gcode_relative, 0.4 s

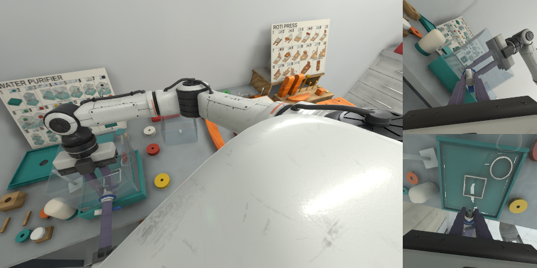R 466 12 92, -21 20 -96, -47 -88 -8, 25. L 418 38 91, 88 -47 0, -21 -39 90, 23. Base. Head -49 49. Camera 122 -59 569, 44 -50 -75, -75 -66 0

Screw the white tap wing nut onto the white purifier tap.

T1 G91 G1 X0.0 Y0.0 Z0.0 A0.0 B0.0 C0.0 S0.4
T2 G91 G1 X-0.1 Y0.3 Z-1.3 A40.8 B-18.9 C-7.1 S0.0
